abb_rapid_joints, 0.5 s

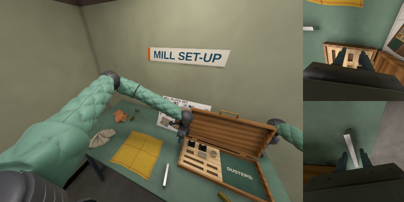R joints 62 47 -69 59 82 -92 -1, 874 -552 896, -24 10 -96, 15 -98 -14, 38. L joints 94 28 -116 111 -96 66 -15, 664 12 983, 0 0 -100, 99 -15 0, 44. Torso joints 829. Base. Head 22 32. Camera 151 29 1610, 78 32 -54, 37 -93 -1
T_ROB_R: MoveAbsJ [62.0,47.1,-69.3,58.6,82.0,-92.4,-0.9], vmax, fine, tool0;
T_ROB_R: g_MoveTo 37.5;
T_ROB_L: MoveAbsJ [94.2,27.9,-115.5,111.3,-96.2,66.4,-14.6], vmax, fine, tool0;
T_ROB_L: g_MoveTo 43.8;
Set_torso [829.4];
Set_base [0.0,0.0,0.0];
Set_head [22.0,32.0];

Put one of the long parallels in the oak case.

T_ROB_R: MoveAbsJ [62.2,47.1,-69.7,58.4,82.4,-92.3,-0.9], vmax, fine, tool0;
T_ROB_R: g_MoveTo 24.5;
T_ROB_L: MoveAbsJ [96.1,38.5,-117.8,114.4,-96.5,65.7,-25.8], vmax, fine, tool0;
T_ROB_L: g_MoveTo 46.8;
